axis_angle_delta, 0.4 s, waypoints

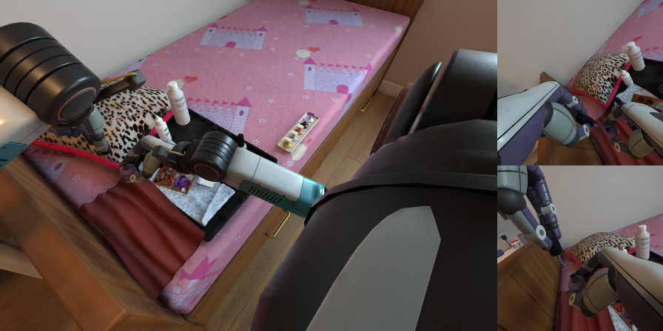R 507 -136 187, 42 73 -54, 88 -47 5, 23, tips 16 27 122, 24 65 123, 6 65 122, -8 29 64, -17 31 56. L 517 -123 289, 5 4 -100, -99 14 -4, 12, tips 15 -33 122, 24 -61 123, 6 -60 122, -8 -28 64, -17 -31 57. Camera 116 -59 615, 36 -47 -81, -79 -61 0

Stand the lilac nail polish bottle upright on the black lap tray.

right position: 4.1 -14.2 -1.6; rotation: -0.76 0.65 0.07 1.6; gripper: 0.9; thumb: 0.3 2.6 -1.0; index: -0.3 -1.5 -0.4; middle: -0.1 -1.2 -0.5; ring: 0.0 0.0 -0.1; little: 0.1 0.0 0.1
left position: 2.4 -3.7 -1.8; rotation: -0.15 0.28 -0.95 16.3; gripper: 0.0; thumb: 0.3 -1.6 -0.6; index: -0.2 0.9 -0.2; middle: 0.0 0.5 -0.2; ring: -0.1 0.0 -0.1; little: 0.0 0.0 0.1
